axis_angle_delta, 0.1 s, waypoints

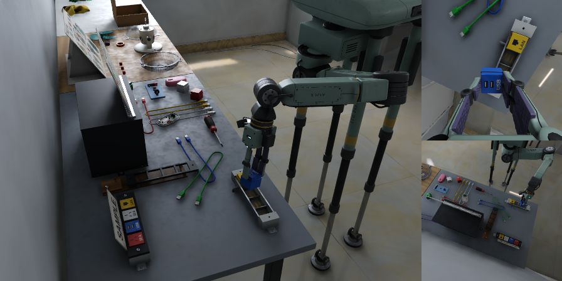R 660 217 901, 19 7 -98, -97 -13 -20, 40. Base. Camera 1229 904 1632, -43 -70 -57, -85 53 0

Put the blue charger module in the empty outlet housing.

position: -1.4 1.5 -1.5; rotation: -0.08 0.53 -0.84 17.2; gripper: 3.5
base: 0.0 0.0 0.0
